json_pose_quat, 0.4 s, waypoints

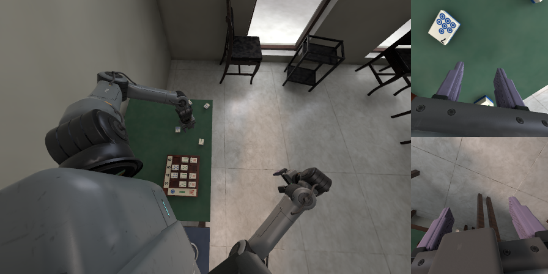R 535 -119 218, 0 0 -100, 0 -100 0, 94. L 293 453 63, 0 0 -100, 100 0 0, 51. Base. Head 59 69. Camera 188 48 928, 18 31 -93, 86 -51 0
{"right": {"position": [0.535, -0.119, 0.218], "rotation": [0.000, -1.000, 0.000, 0.000], "gripper": 0.094}, "left": {"position": [0.293, 0.453, 0.063], "rotation": [0.002, -0.709, -0.706, 0.000], "gripper": 0.051}, "base": [0.000, 0.000, 0.000], "head": [1.035, 1.200]}

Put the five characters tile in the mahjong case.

{"right": {"position": [0.536, -0.119, 0.218]}, "left": {"position": [0.353, 0.584, 0.055], "rotation": [0.001, -0.853, -0.522, 0.000]}}
